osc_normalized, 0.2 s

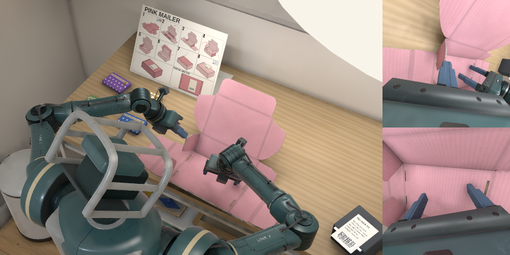R 496 -30 790, 25 33 -91, 28 -92 -26, 91. L 533 131 866, 35 -46 -82, -11 -89 45, 0. Base. Camera -535 -647 2340, 55 39 -74, 53 -85 -5

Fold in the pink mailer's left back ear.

[0.000, 0.000, 0.000, 0.000, 0.000, 0.000, -0.67, 0.000, 0.000, 0.000, 0.000, 0.000, 0.000, 0.99, 0.000, 0.000, 0.000]
